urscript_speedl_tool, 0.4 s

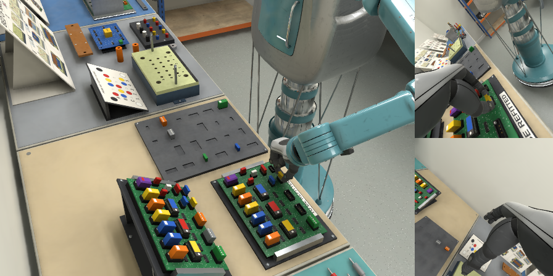R -61 388 936, 0 100 0, -91 0 -42, 96, tips 15 -12 123, 21 106 124, 4 106 125. L 191 742 698, -1 100 1, 44 1 -90, 6, tips 15 -31 124, 16 -60 125, 7 -44 63. Base. Camera 780, 1 67 74, 100 -1 0

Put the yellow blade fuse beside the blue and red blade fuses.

speedl(in_tool([0.000, 0.000, 0.000, 0.00, 0.00, 0.00]), a=5) # right
rq_move(0) # right
set_thumb([0.000, 0.000, 0.000]) # right
set_index([0.000, 0.000, 0.000]) # right
set_middle([0.000, 0.000, 0.000]) # right
speedl(in_tool([-0.001, -0.001, 0.005, 0.00, 0.00, 0.00]), a=5) # left
rq_move(230) # left
set_thumb([-0.003, 0.035, 0.007]) # left
set_index([-0.004, -0.036, 0.011]) # left
set_middle([0.000, 0.000, 0.000]) # left
set_base([0.000, 0.000, 0.000])
